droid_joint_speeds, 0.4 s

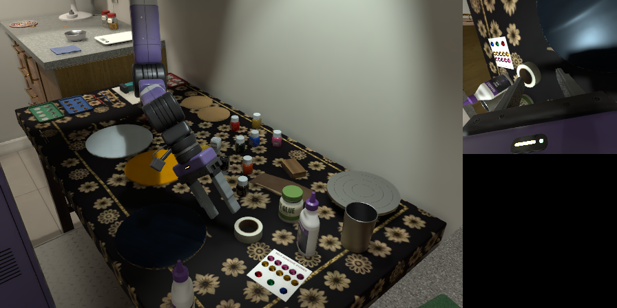R joints 138 8 -25 96 27 -75 51, 167 -535 45, 17 -58 -80, -23 76 -60, 67. Torso joints 425. Camera -251 -1070 618, 54 65 -53, 77 -64 0

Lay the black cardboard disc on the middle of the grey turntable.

[-0.01, -0.02, 0.02, -0.07, 0.01, 0.07, -0.05, 0.39, 0.000]
